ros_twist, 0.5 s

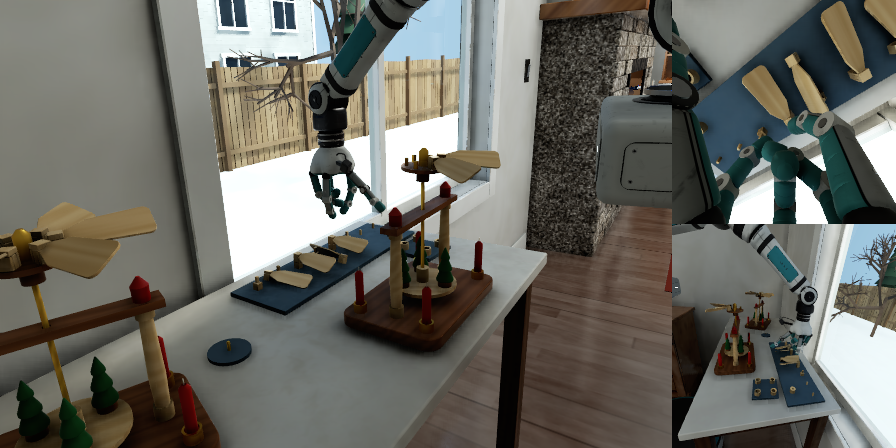R 682 -211 113, -1 1 -100, 99 -15 -2, 90, tips 0 -124 123, 19 -6 147, -8 -10 124, 13 -17 93, -19 -6 147. Base. Camera 178 709 423, 46 -83 -31, -88 -47 -5

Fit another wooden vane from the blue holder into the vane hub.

twist: {linear: {x: 0.025, y: -0.008, z: -0.048}, angular: {x: -0.01, y: -0.01, z: -0.01}}
gripper: {position: 0.090}
thumb: {thumb_x: 0.000, thumb_y: 0.000, thumb_z: 0.000}
index: {index_x: 0.000, index_y: 0.000, index_z: 0.000}
middle: {middle_x: 0.000, middle_y: 0.000, middle_z: 0.000}
ring: {ring_x: 0.000, ring_y: 0.000, ring_z: 0.000}
little: {little_x: 0.000, little_y: 0.000, little_z: 0.000}
cmd_vel: {linear: {x: 0.000, y: 0.000}, angular: {z: 0.000}}
